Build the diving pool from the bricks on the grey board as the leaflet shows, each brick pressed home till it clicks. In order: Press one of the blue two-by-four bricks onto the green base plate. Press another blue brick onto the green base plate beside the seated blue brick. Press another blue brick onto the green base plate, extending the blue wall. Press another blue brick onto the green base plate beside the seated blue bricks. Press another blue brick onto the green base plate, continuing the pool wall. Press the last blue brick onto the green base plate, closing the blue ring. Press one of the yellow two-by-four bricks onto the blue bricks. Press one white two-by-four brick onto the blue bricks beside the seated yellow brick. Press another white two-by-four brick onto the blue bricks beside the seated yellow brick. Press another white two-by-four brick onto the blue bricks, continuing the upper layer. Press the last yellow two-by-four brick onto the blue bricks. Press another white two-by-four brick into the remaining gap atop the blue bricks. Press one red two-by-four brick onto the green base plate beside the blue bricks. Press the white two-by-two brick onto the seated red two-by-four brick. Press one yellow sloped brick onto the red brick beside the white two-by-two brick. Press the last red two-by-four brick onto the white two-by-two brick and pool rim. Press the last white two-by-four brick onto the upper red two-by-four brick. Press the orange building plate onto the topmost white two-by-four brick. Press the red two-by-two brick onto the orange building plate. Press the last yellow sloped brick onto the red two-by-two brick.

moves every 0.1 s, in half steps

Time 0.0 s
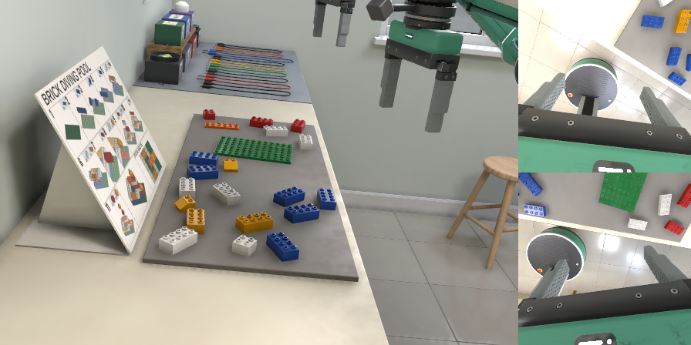C522 R548554599499600500465500594110e632513639 L563558459501600500464500593110e620518385

R503498499 L503498499
B502498496
B508492487
B516485474
B523477460
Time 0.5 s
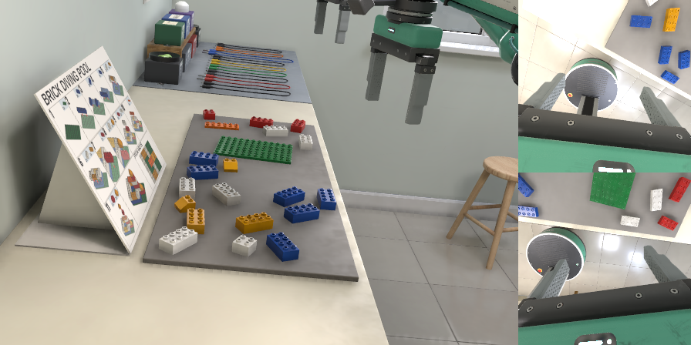C522 R549554609499600500470500596110e633513643 L556558468500600501470499595110e611518391

B529470449
B534464440
B538460432
B540457427
B541455425
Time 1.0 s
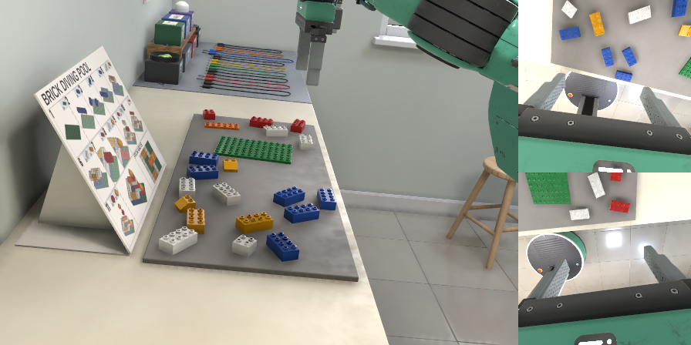C522 R555554657499600500495500600110e645513667 L527558519501600500494500600110e565518427

B541455425
B540457428
R506496496 B537461434
B532465441
B527471450
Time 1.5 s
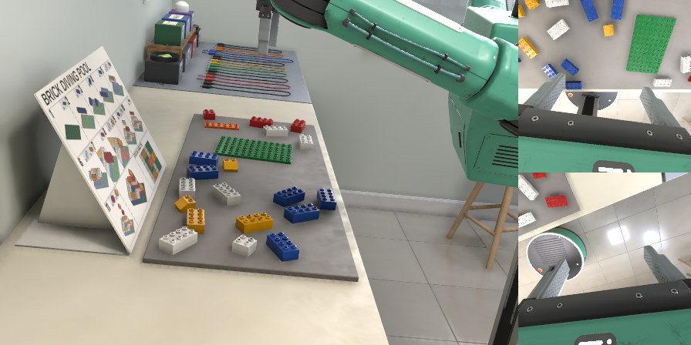C522 R574555702500600500520500598110e665513690 L513558575501600500519500598110e525518478

B521478462
B515486475
B507494488
hold
hold
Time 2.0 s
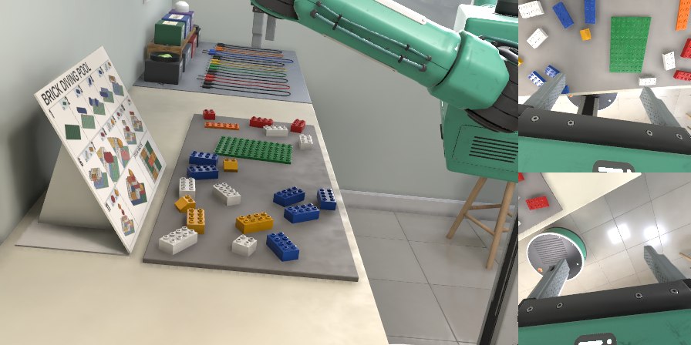C522 R580554711499600500526500597110e672513695 L512558588501600500525500597110e515518495

hold
hold
hold
hold
hold
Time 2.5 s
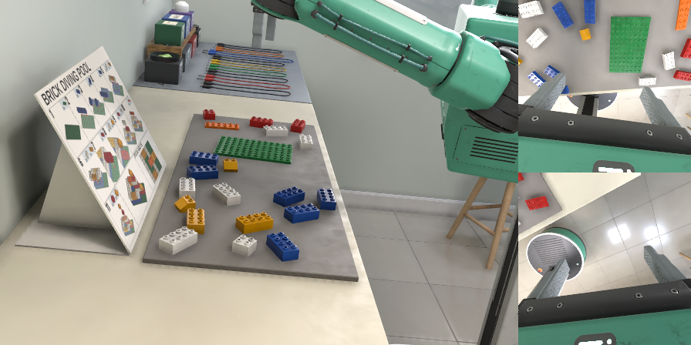C522 R580555712500600500526500597110e672513695 L512558589501600500525500597110e516518496

hold
hold
hold
hold
R502502501499502502500
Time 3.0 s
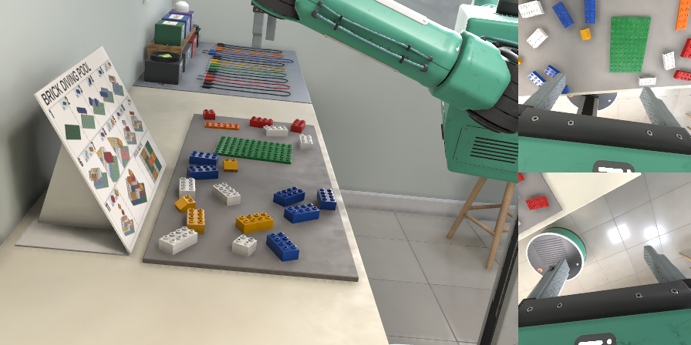C522 R580554712499600500526500597110e672513695 L512558589501600500525500597110e516518496

R503508503497504503500
R502516505496506505500e499530513
R500522509496506505500e499544517
R497530512493508506500e496548518
R491538511492510508500e494556519
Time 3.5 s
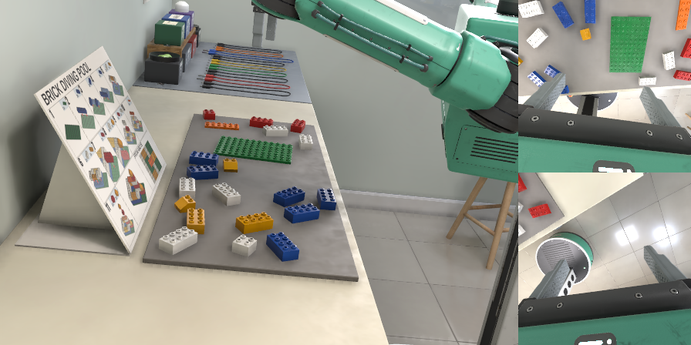C522 R580561715495600495532507594110e672521698 L512558589501600500525500597110e516518496

R485542509490510509500e491564520
R478548505490510509500e486576522
R470552500490510509500e474582524
R458556492488508508500e463586523
R445556486489506506500e449588521
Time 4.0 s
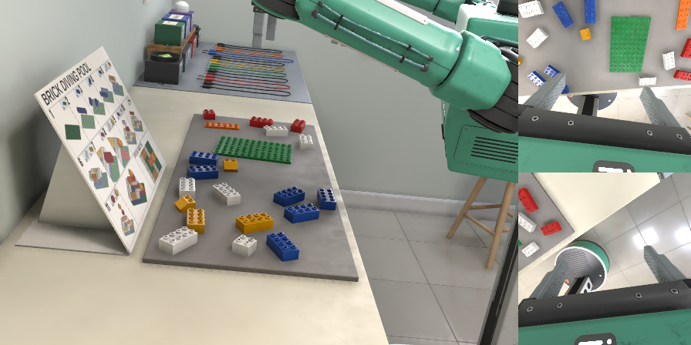C522 R571576715486598485539520590110e668541704 L512558589501600500525500597110e516518496

R430556475489504506500e438590521
R417552465490502507500e425584517
R405542453492500508500e412572511
R394530442495498506500e401560506
R388526428496496505500e386554500
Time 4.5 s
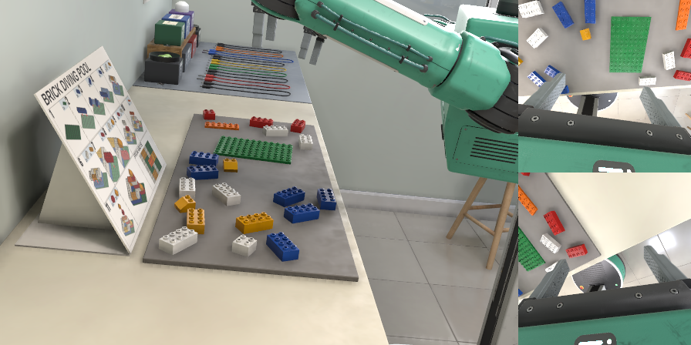C522 R545588704481595477538529588110e647561707 L512558589501600500525500597110e516518496

R383526413493492501500e381542493
R384532396490486498500e375526486
R388530387492484494500e372514478
R395520381495484491500e369500470
R404510381499484493500e376486464
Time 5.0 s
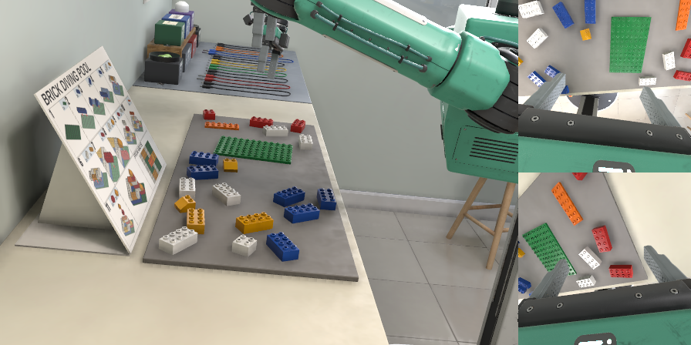C522 R514596675490594468528533590110e613566702 L511558589501600500525500597110e516518496

R412502382505484494500e381474458
R422496389510486493500e390466453
R432490397513486495500e396454449
R439484407515488496500e408452446
R448480415516490498500e415450445
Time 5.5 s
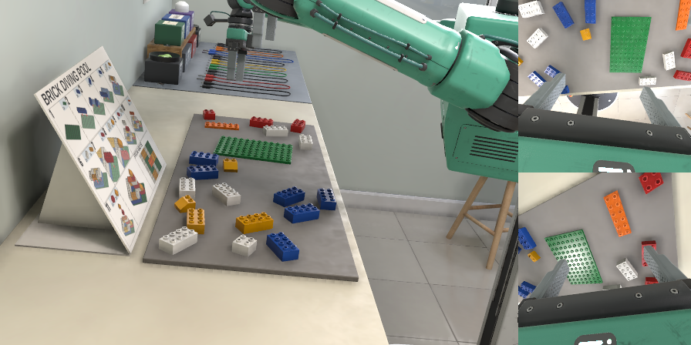C522 R494594647500598478518522596110e584556690 L512558589501600500525500597110e516517496

R456480426518492499500e428446446 Le500504504
R462480437518494499500e437446446
R468478449517494501500e449454451
R475480458517496501500e459460455
R481480465514496502500e467462461
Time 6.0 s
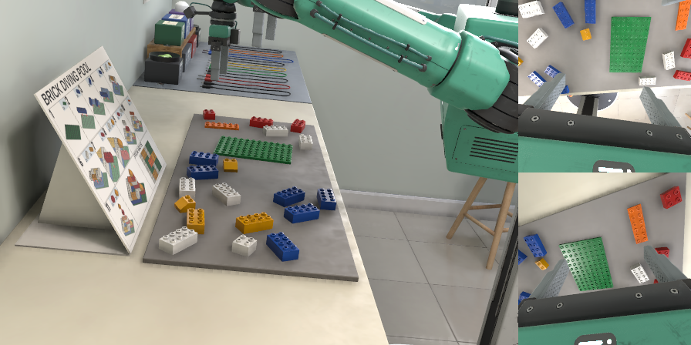C522 R485589633501600494513506599110e569542677 L512558589501600500525500597110e516517496

R484484473513496501500e471470463
R488486482508498501500e479480473
R494492489505500502500e486488483
R499494493
R502498496500500500500
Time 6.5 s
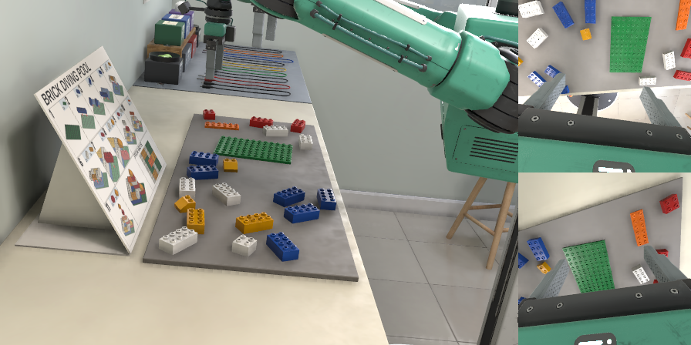C522 R482587630500600500511500599110e566536671 L512558589501600500525500597110e516517496

hold
hold
hold
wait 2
R505496498
hold
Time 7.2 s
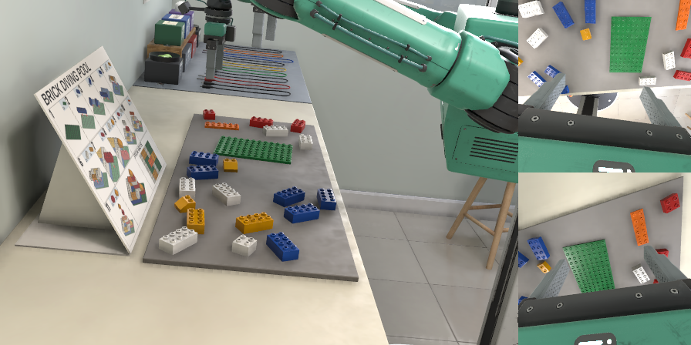C522 R482587630500600500511500599110e566536672 L512558589501600500525500597110e516517496

R503496497
hold
hold
R501504487 L506510487500494500500
R501514472 L511526474500486500500
R503528449 L519548454500476500500
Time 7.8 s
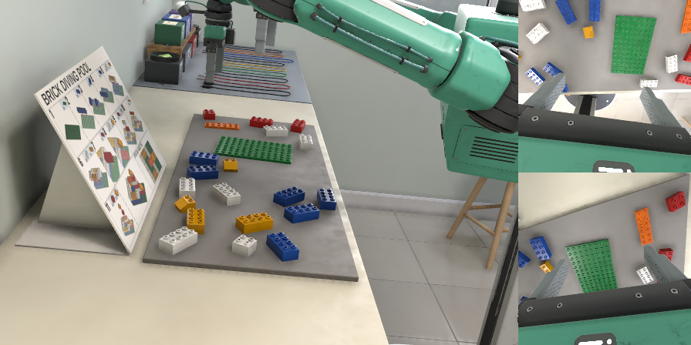C522 R483589626500600500511500599110e565537671 L513562585501600500518500598110e515518493

R503540429502500501460 L526568437500466500460
R502548418502500501460 L530580428500460500460
R501552413500500500460e467522457 L530582423500458500460
R501552413500500500461e467520452 L532584424500458500470
R503550414e466528450 L533584425500458500500
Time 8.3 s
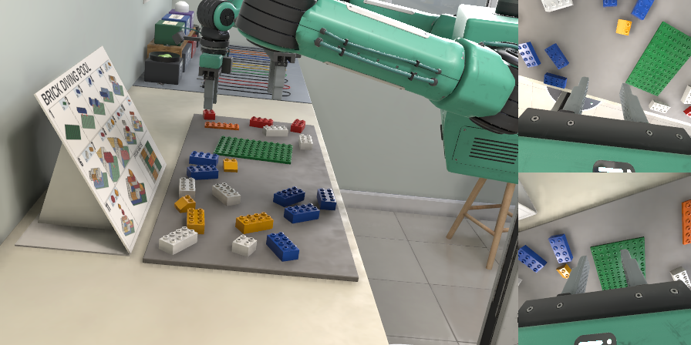C522 R482603604500600501511499599046e557542661 L520585566500600500480500598046e513527474

R503552414e468530449 L533584425500458500500
R502552416e468526444 L532584424500456500500
R503550418 L532584424500456500500
R503544425 L531582426500458500500e512536433
R502532446 L531580431500460500500
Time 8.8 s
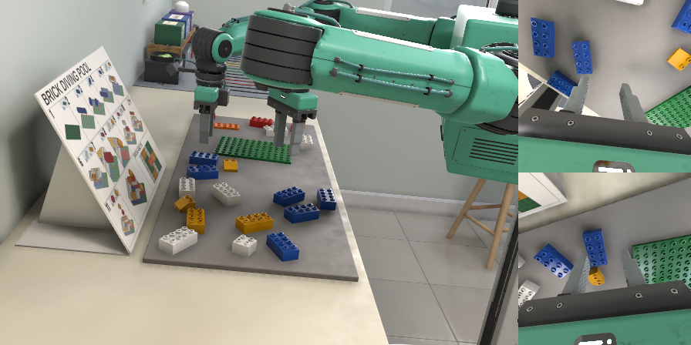C522 R483617582500600501511499599046e549549647 L528608545500600500443500582046e516537456

R501520468 L530574437500462500500
R502506486 L523554453500472500500
R503500497 L515532472500482500500
L508514486
L503504497
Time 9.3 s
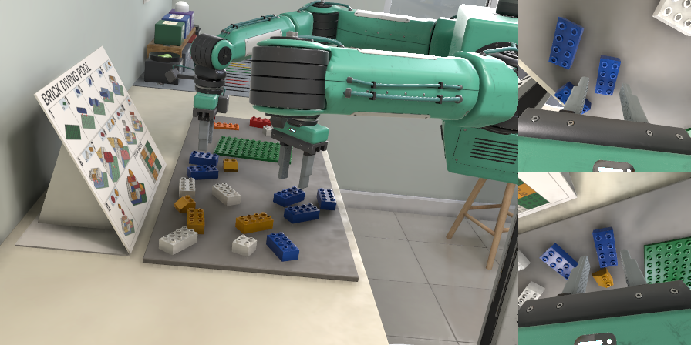C522 R483619579500600501511499599046e548551644 L532619536500600500428499570046e519545445

hold
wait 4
R503498503 L504496502
hold
R501498503
hold
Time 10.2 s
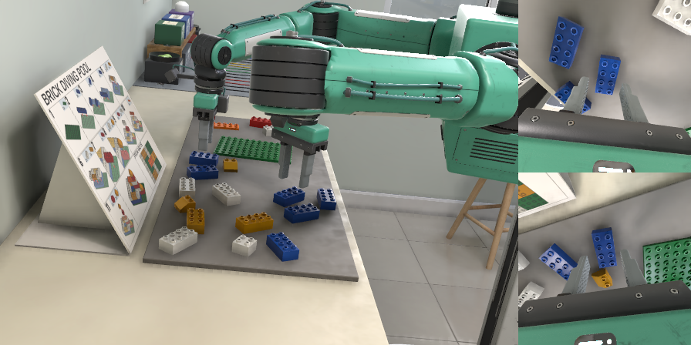C522 R482619579500600501511499599046e548551644 L532619536500600500429500570046e519544446

hold
R503508503
R503520503
R501532503 L503498503
R501536503
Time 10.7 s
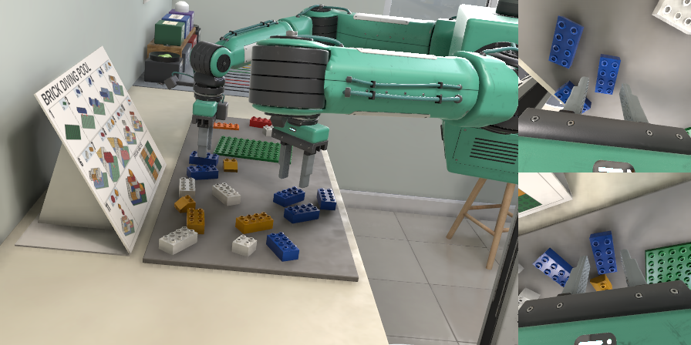C522 R482624580500600501511499599046e548554644 L532619536500600500429500570046e519544446

R502528501
R502518501500500500460
R502506501500500500460
R504500502500500500460
R504498502500500500490
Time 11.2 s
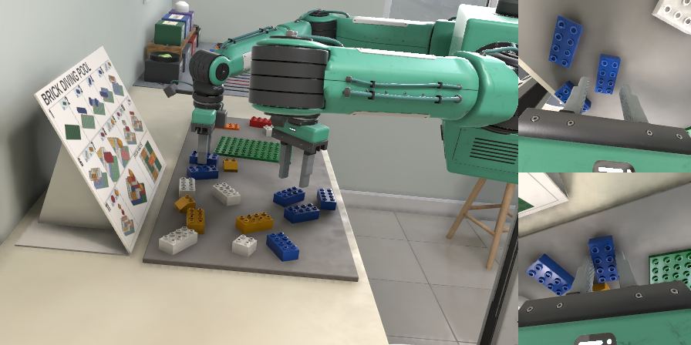C522 R482628580500600501511499599031e548556643 L532619536500600500429500570046e518544446

R502494501499500502490
R502480501499500502490
R504460502
R507436503e498464504
R515420505
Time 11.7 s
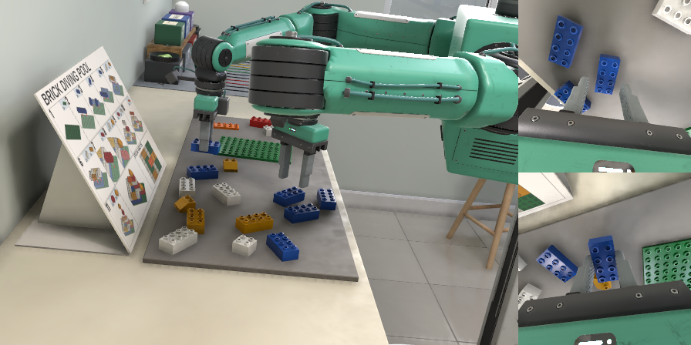C522 R483618580499600500512500599031e548552645 L532619536500600500429500570046e519545446

R547428517
R582450532
R604474542501498498500
R612490543e549488581
R615506542499498497500e553494578
